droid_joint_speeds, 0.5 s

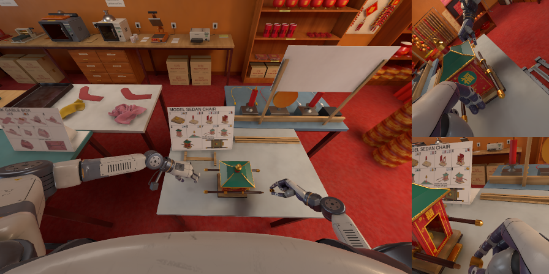R joints -30 32 15 94 97 -47 -29, 349 -339 907, 4 67 -74, 100 -1 5, 3, tips 16 33 124, 16 59 126, 7 45 63, -10 43 56, -22 42 51. L joints 52 48 -94 103 96 -31 -56, 388 85 940, 0 -14 -99, 0 99 -14, 52, tips 15 -13 124, 23 -80 125, 6 -80 125, -10 -40 66, -21 -39 59. Torso joints 906. Base. Head 0 51. Camera 126 0 1612, 63 0 -78, 0 -100 0

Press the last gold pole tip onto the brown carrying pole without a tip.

[0.03, -0.08, -0.07, -0.04, -0.05, 0.07, 0.04, 1.00, -0.002, -0.018, 0.006, -0.002, 0.015, 0.004, 0.000, 0.000, 0.004, 0.000, -0.002, 0.000, 0.001, -0.002, 0.001, -0.16, -0.18, -0.09, -0.22, -0.05, 0.16, -0.09, 0.46, 0.000, 0.000, 0.000, 0.000, 0.000, 0.000, 0.000, 0.000, 0.000, 0.000, 0.000, 0.000, 0.000, 0.000, 0.000, 0.001, 0.000, 0.000, 0.000, 0.00, 0.00]
